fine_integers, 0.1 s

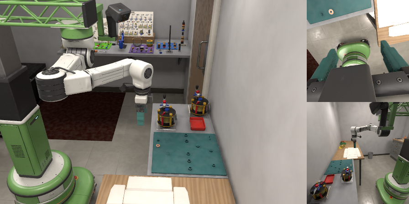R 650 -167 281, -1 0 -100, 1 -100 0, 94. Base. Camera 784 -1064 897, -8 86 -51, 100 10 1
64977,-16662,28080,31368,90,-86,9400,0,0,0

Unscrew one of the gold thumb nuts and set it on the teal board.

67209,-11726,27148,31392,112,-41,9400,24,9,-5
